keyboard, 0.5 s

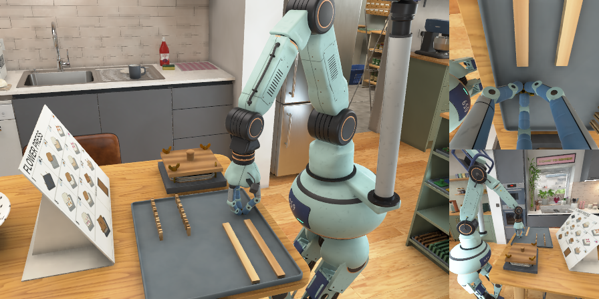R 59 574 891, 1 100 0, -97 1 24, 8, tips 0 -11 147, 8 4 147, -13 8 147. Base. Camera 1545, 1 40 91, 100 -2 0

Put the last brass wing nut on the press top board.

> a2 r17 w5 q4 x8 index 1 1 1
